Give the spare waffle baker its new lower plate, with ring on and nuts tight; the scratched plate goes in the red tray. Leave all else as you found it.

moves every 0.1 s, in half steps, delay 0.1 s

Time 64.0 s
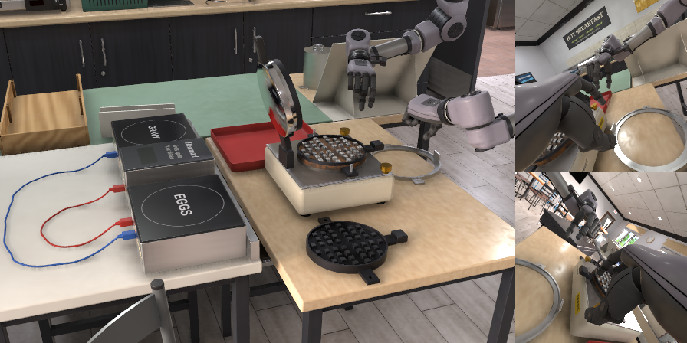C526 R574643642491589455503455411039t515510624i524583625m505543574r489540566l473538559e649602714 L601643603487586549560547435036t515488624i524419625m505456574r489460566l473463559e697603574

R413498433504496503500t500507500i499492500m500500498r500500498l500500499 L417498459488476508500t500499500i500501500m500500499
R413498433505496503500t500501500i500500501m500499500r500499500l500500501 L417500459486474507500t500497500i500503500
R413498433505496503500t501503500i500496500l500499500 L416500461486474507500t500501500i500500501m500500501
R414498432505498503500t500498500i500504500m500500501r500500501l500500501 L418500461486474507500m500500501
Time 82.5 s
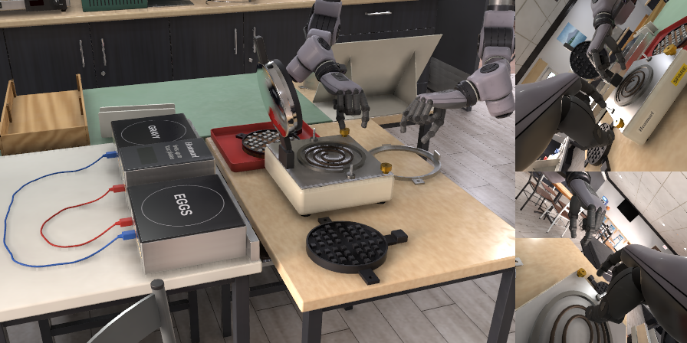C526 R561640600508593463554465424037t515511625i524582626m505543575r489540566l473537560e552606713 L597640585456586475590544492025t515481624i523426626m505456574r489460566l473463559e670605664

B510527475
B512532470
B514536467
B516540462
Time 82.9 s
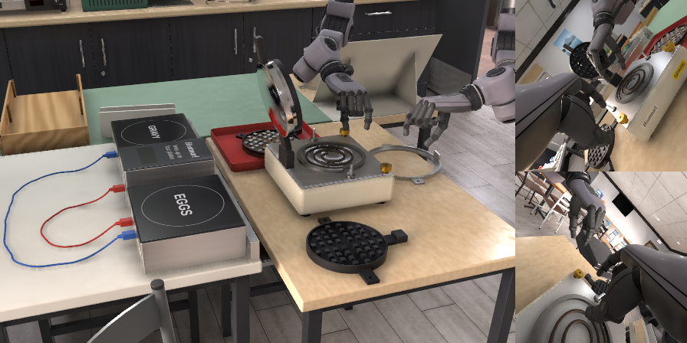C526 R563640597506592462548464420037t515511625i524582626m505543575r489540566l473537560e562606711 L598640579454586478589543485025t515481624i523426626m505456574r489460566l473463559e676605654

B518545457
B519547454
B520551450
B521554448
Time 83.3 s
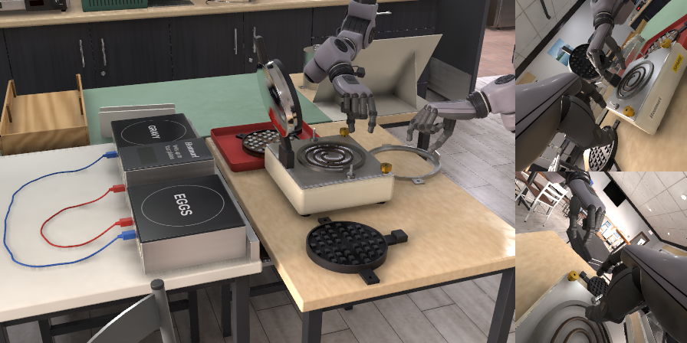C526 R565640593501593462537464414037t515511625i524582626m505543575r489540566l473537560e578606705 L598640570452586484586543474025t515481624i523426626m505456574r489460566l473463559e684605635

B523557445
B525561441
B527564438
B527566436
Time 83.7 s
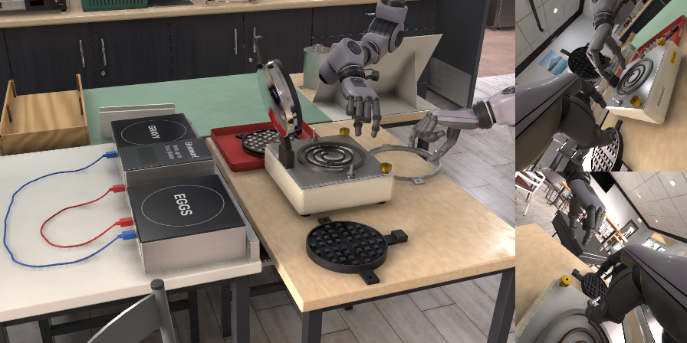C526 R567640586495592462523464409037t515511625i524582626m505543575r489540566l473537560e597606696 L596640559450586492581543460025t515481624i523426626m505456574r489460566l473463559e691605610

B529568434
B529568434
B530570432
B529571431
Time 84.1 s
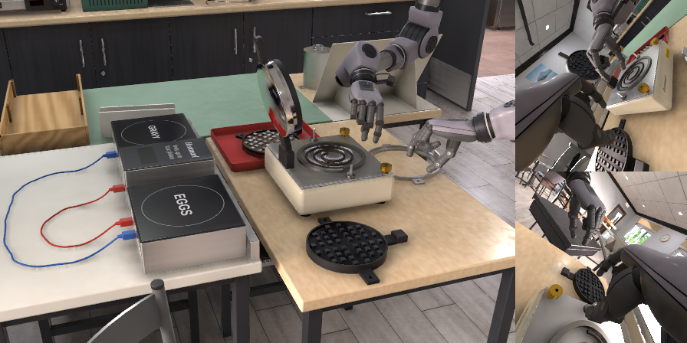C526 R568640578488592464505464407037t515511625i524582626m505543575r489540566l473537560e618606680 L591640546449586502572543446025t515481624i523426626m505456574r489460566l473463559e694605578

B530573429
B531573429
B531573429
B531572429
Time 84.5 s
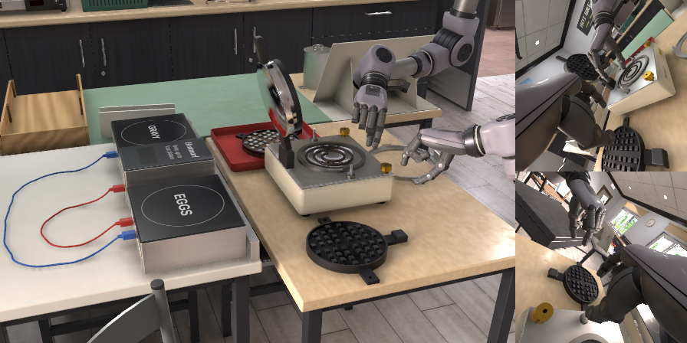C526 R567640570481592467486464408037t515511625i524582626m505543575r489540566l473537560e637606660 L583640534451586512560543432025t515481624i523426626m505456574r489460566l473463559e691605545

L500500500 B530571430
B529570432
B529569433
B528567435
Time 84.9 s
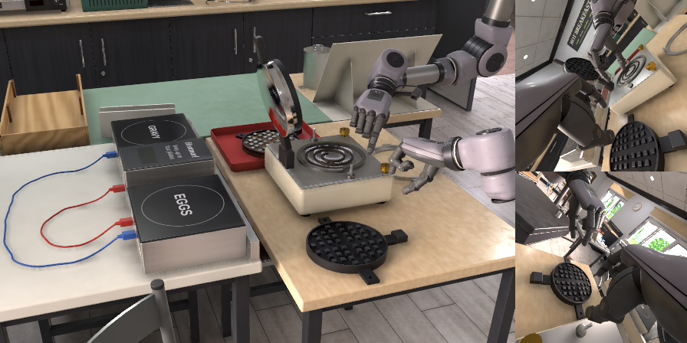C526 R565640562475592472468464412037t515511625i524582626m505543575r489540566l473537560e651606636 L573640523454586522545543422025t515481624i523426626m505456574r489460566l473463559e681605513

B527565437
B526564438
B525561441
B524558443
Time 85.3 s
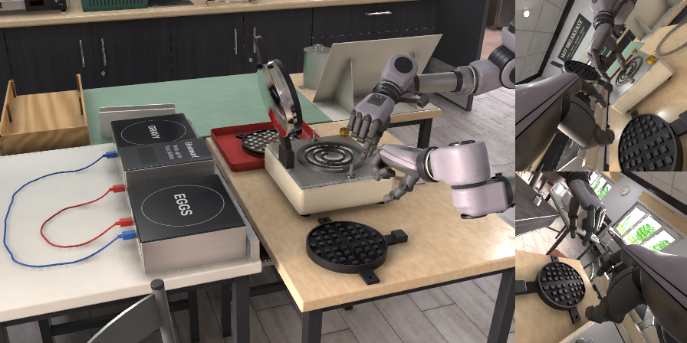C526 R562640556470593477453464419037t515511625i524582626m505543575r489540566l473537560e660606612 L563640516459586530530543415025t515481624i523426626m505456574r489460566l473463559e667605485

B522554448
B520550452
B518548454
B517544458
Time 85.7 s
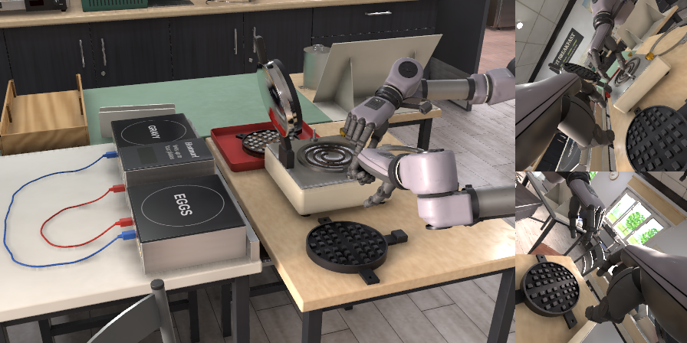C526 R558640551467593482441464427037t515511625i524582626m505543575r489540566l473537560e664606591 L553640511464586535517543412025t515481624i523426626m505456574r489460566l473463559e651605465

B515538463
B513534467
B511530471
B509525476
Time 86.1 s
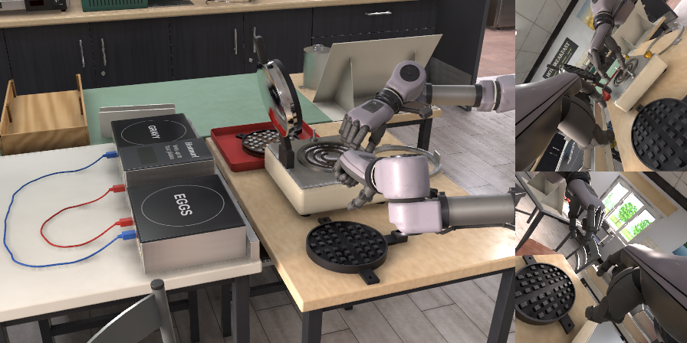C526 R555640547465592486433464435037t515511625i524582626m505543575r489540566l473537560e664606573 L545640508468586539507543410025t515481624i523426626m505456574r489460566l473463559e635605449

B508520480
B506516485
B504511489
B502506494
